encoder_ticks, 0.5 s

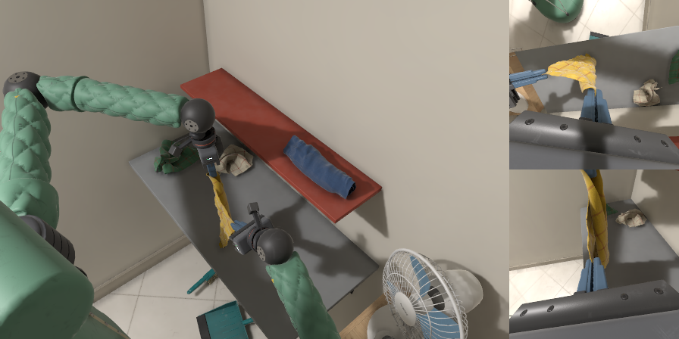R joints 47 19 -64 121 -117 59 -12, 542 242 240, -1 84 -54, 100 6 8, 2. L joints 104 80 -99 133 93 -86 35, 556 385 331, 8 -6 -100, 30 95 -3, 2. Torso joints 752. Base. Camera 208 -330 1164, 39 57 -72, 82 -57 0
2582,2268,1322,3428,716,2716,1913,2,3229,2957,919,3560,3103,1070,2449,2,752,0,0,2048

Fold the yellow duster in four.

2658,2261,1299,3445,706,2846,1979,0,3204,2985,929,3575,3089,1108,2197,0,752,0,0,2048
